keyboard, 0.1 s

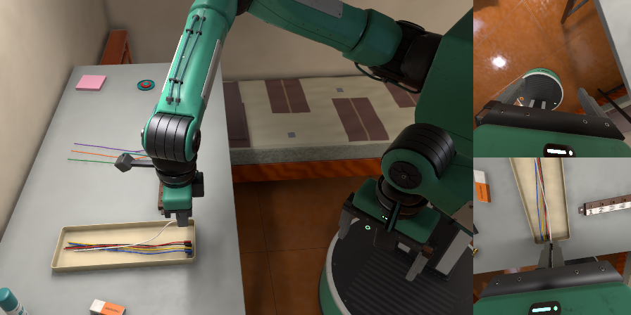R -102 616 480, -1 100 1, -8 -1 100, 4. L 232 552 366, 0 100 0, -76 0 65, 110. Camera 702, 0 69 73, 100 -1 0

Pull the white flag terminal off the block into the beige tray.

R> f14 x4
